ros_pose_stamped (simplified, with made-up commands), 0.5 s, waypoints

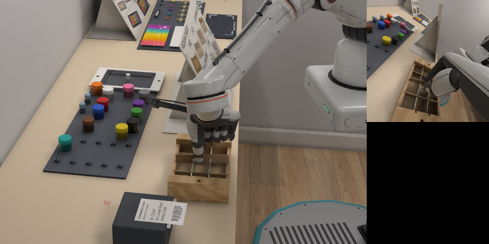R 573 298 63, 3 -10 -99, -38 -92 8, 0, tips 21 55 176, 23 74 178, 9 65 89, -14 61 80, -32 60 72. Base. Camera 801 1549 859, -13 -86 -49, -99 13 2
pose: {position: {x: 0.5730, y: 0.2978, z: 0.0634}, orientation: {x: 0.980, y: -0.192, z: 0.024, w: 0.047}}
gripper: {position: 0.0000}
thumb: {thumb_x: 0.0213, thumb_y: 0.0554, thumb_z: 0.1760}
index: {index_x: 0.0235, index_y: 0.0738, index_z: 0.1782}
middle: {middle_x: 0.0090, middle_y: 0.0645, middle_z: 0.0889}
ring: {ring_x: -0.0143, ring_y: 0.0610, ring_z: 0.0796}
little: {little_x: -0.0315, little_y: 0.0597, little_z: 0.0724}
base: {forward: 0.0000, left: 0.0000, turn_left: 0.000}

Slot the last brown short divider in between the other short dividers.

pose: {position: {x: 0.5741, y: 0.2968, z: 0.0590}, orientation: {x: 0.983, y: -0.170, z: 0.050, w: 0.045}}
thumb: {thumb_x: 0.0224, thumb_y: 0.0688, thumb_z: 0.1720}
index: {index_x: 0.0255, index_y: 0.0595, index_z: 0.1729}
middle: {middle_x: 0.0090, middle_y: 0.0636, middle_z: 0.0895}
ring: {ring_x: -0.0144, ring_y: 0.0613, ring_z: 0.0792}
little: {little_x: -0.0310, little_y: 0.0597, little_z: 0.0726}
base: {forward: 0.0000, left: -0.0002, turn_left: 0.000}
